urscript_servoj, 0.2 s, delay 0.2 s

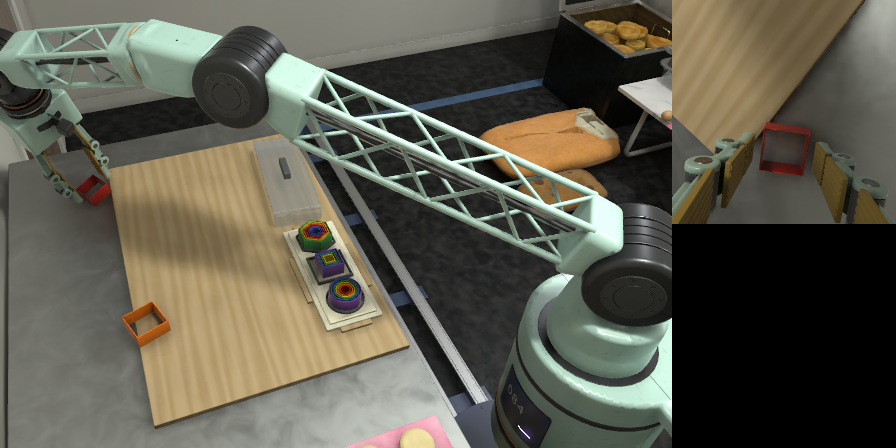R joints 39 68 34 -15 81 24, 808 -740 56, -20 -16 -97, 84 48 -26, 68. Torso joints 23. Base. Camera 683 443 925, -27 -68 -68, -93 35 1
servoj([0.6800, 1.1898, 0.5994, -0.2606, 1.4143, 0.4118])
rq_move(156)
set_torso([0.023])
set_base([0.000, 0.000, 0.0000])

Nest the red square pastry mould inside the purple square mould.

servoj([0.6813, 1.1884, 0.6279, -0.2654, 1.3844, 0.4178])
set_base([0.000, 0.000, 0.0002])
